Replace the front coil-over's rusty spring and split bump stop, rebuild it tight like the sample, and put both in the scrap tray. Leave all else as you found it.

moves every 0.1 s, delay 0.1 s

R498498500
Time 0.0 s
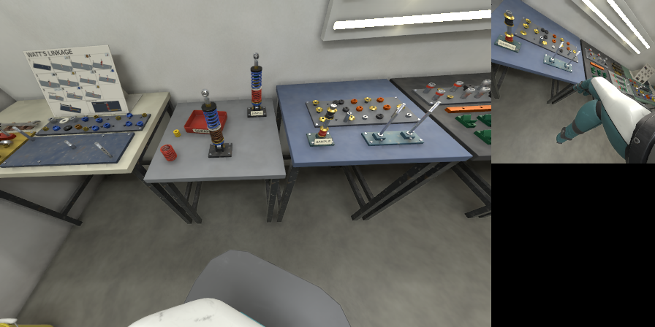C552 R624567284500600500541500591096t515488623i521606624m504606625r487607622l472604602e606510180 E524545

R498496500
R498491499e501496498
R499485499e500489498
R499479499501500499500e498479499
R498476499e495472501
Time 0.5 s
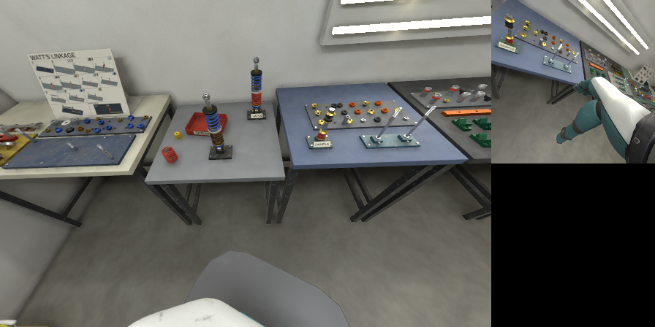C551 R625567285500600501541499591096t515488623i521606624m504606625r487607622l472604602e605508182 E524545

R498471500e492465502
R498471500e493466502
R499473500e494468502
R499476500e496472502
R499478500e498475502
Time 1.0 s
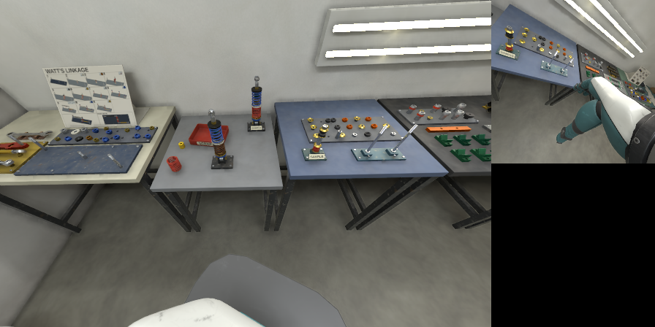C549 R627566290500600501541499591096t515488623i521606624m504606625r487607622l472604602e603503188 E524545

R498478501e498475501
R499478501e499476501
R499477501e498475502
R499478500e499476501
R499477500e499476501
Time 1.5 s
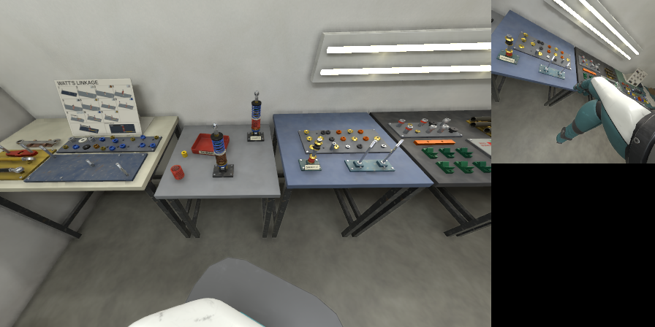C547 R629567294500600501541499591096t515488623i521606624m504606625r487607622l472604602e602501193 E524545

R499477500e499476501
R498478501500500500500e500477501
R498479501e501478501
R499477501e500477501
R499477501e501478501
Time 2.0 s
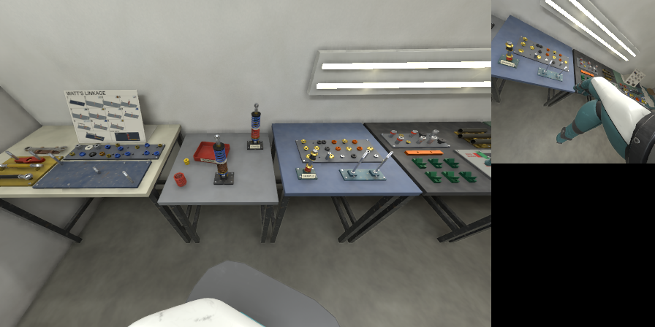C546 R630569296500600501541499591096t515488623i521606624m504606625r487607622l472604602e602500197 E524545

R499478501e501478501
R499477500e501478500
R499478500e501479500
R499481501e503482500
R499486501e507487499
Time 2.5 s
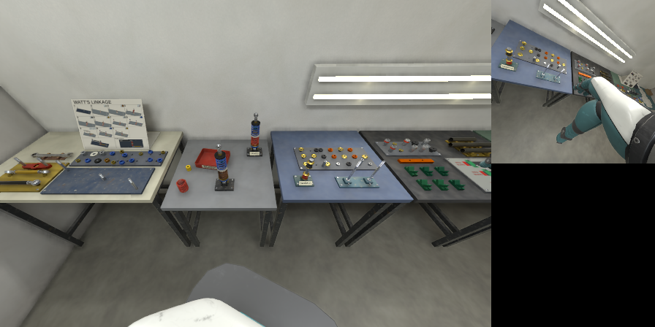C545 R631570298500600500541499591096t515488623i521606624m504606625r487607622l472604602e602499200 E524545

R499492501500500500500e507493498
R498497500
hold
hold
hold
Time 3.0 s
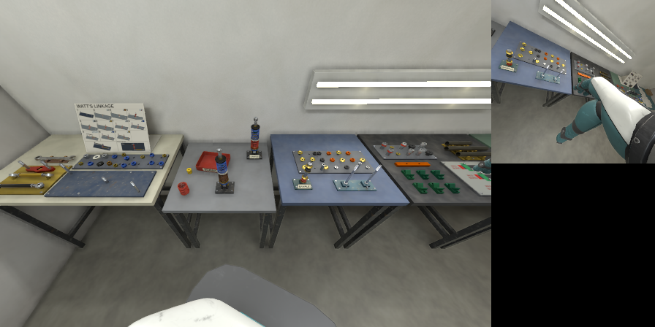C545 R630572298500600500541500591096t515488623i521606624m504606625r487607622l472604602e603501200 E524545

hold
hold
hold
R501497500
R503496499
R506496497501499499500
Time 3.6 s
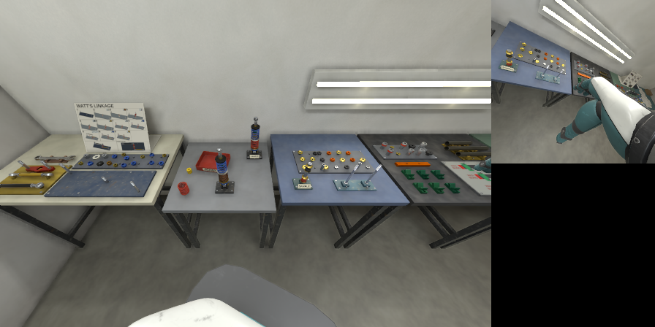C545 R631571298500600501541499591096t515488623i521606624m504606625r487607622l472604602e603501199 E524545

R508495496502499499500
R510495495502499498500
R512495494502499498500
R513495493502498498500
R515495493502498498500
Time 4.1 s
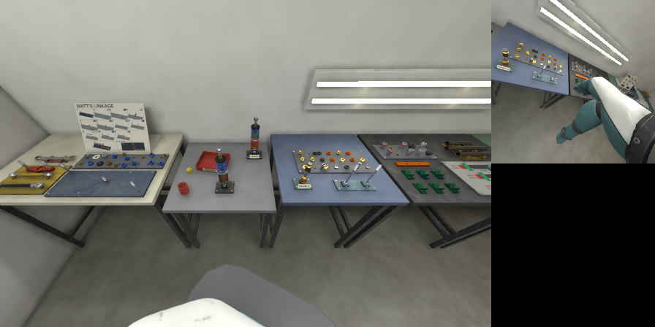C545 R637570296502600504539496592096t515488623i521606624m504606625r487607622l472604602e609509193 E524545

R516496493503498498500
R517498492503498498500
R518500491503497498500
R518502492502497498500
R518505493502497498500
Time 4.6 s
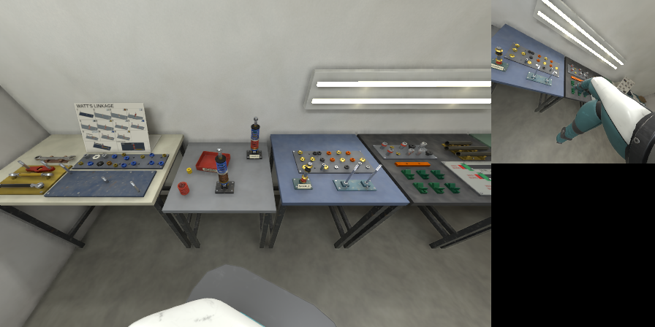C545 R646570292505599509535490593096t515488623i521606624m504606625r487607622l472604602e616526186 E524545

R517507494502497498500
R515510495502496498500
R514512497502496499500
R511515500502496499500e511556507
R509516503502496499500e508556512
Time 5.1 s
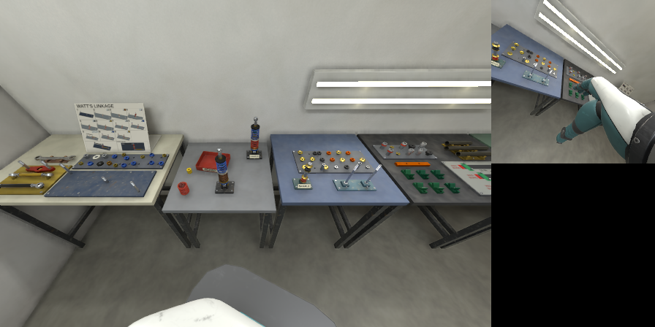C545 R654575289507599513529485595096t515488623i521606624m504606625r487607622l472604602e621550185 E524545

R506519506501494500500e506557515
R504519508501494500500e503549520
R500520512501493500500e500547523
R497520515500493500500e499546527
R494519517500492501500e496542530
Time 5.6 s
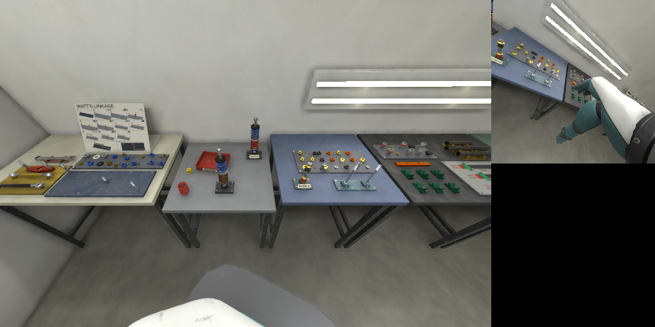C545 R657585293505599516519483597096t515488623i521606624m504606625r487607622l472604602e622576195 E524545

R491518519500492501500
R488518521500491501500
R485516522500491500500
R483514523500491500500
R482512523500491500500
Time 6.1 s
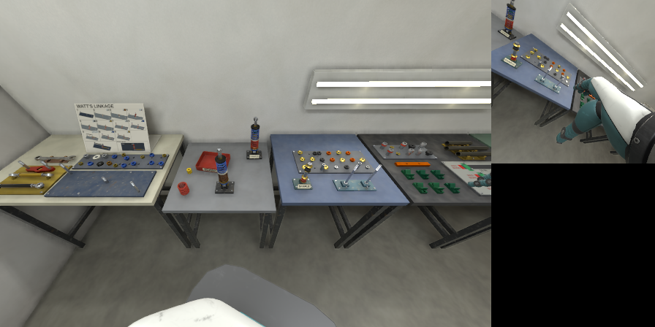C545 R652595303501599517504483598096t515488623i521606624m504606625r487607622l472604602e618593212 E524545

R481509523500491500500
R481507521500492500500
R481505519500492500500
R482504517501492500500
R484502515501493500500
